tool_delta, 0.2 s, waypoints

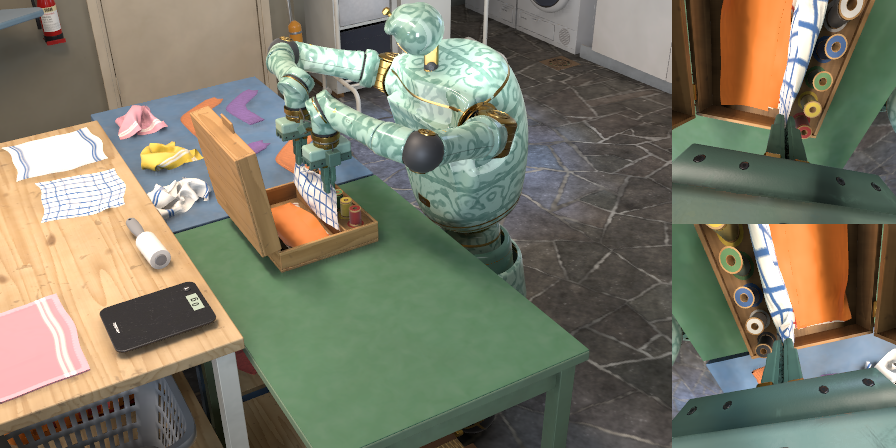R -147 1014 1985, -2 100 -1, -89 -2 -45, 3. L -72 1013 1825, 0 100 0, 89 0 46, 2. Base. Camera 1966, -3 52 85, 100 5 0

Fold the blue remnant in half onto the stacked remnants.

R500505511500500500503 L500495511500500500501 B500500500
